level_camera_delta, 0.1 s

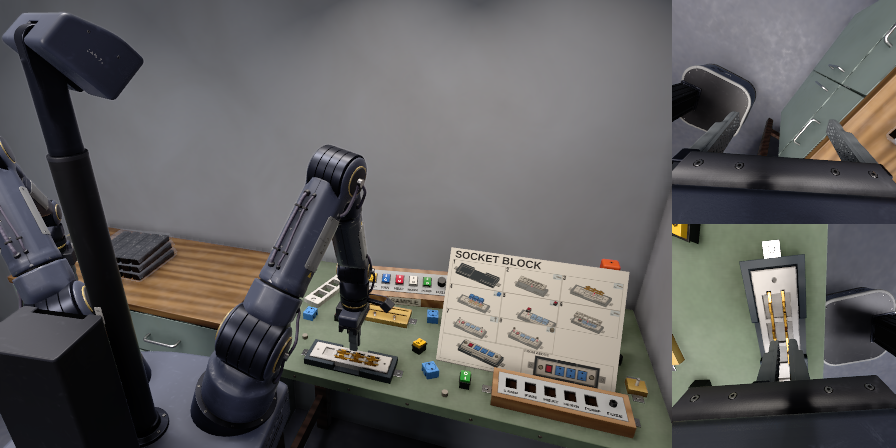R 27 803 965, 0 100 0, -35 0 -94, 10. L -756 697 1090, 0 100 0, -18 0 98, 110. Base. Camera 877, -1 43 90, 100 3 0

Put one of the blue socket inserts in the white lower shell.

R482501533500501500537 L500500500
